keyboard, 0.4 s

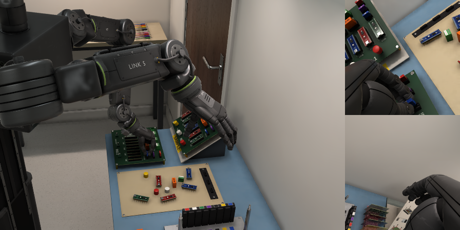R 96 517 727, 0 100 0, 97 0 -24, 81, tips 13 -10 103, 18 89 104, 3 90 105, -11 90 102, -24 88 86. L -68 974 1256, 4 99 -13, -97 0 -25, 0, tips 12 -33 105, 20 -45 105, 7 -46 105, -8 -36 47, -19 -35 43. Base. Camera 1020, 2 54 84, 100 -3 0

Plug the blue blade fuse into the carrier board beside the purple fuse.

R> s1 L> f4
